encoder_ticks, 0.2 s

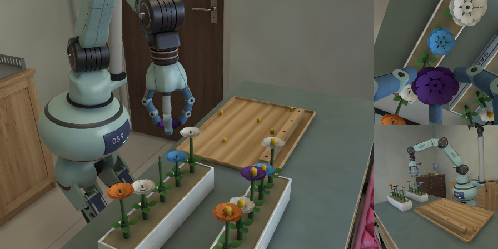R joints 32 25 75 5 73 -33, 467 -286 271, 0 1 -100, 100 -1 0, 49, tips 0 -33 147, 28 16 147, -29 16 146. Torso joints 274. Base. Camera 918 -985 699, -44 77 -46, 87 48 -3
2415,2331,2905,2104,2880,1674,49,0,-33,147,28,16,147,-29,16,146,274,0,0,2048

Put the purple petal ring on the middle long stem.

2451,2365,2856,2104,2892,1650,35,0,-31,146,24,14,145,-26,15,145,274,0,0,2048
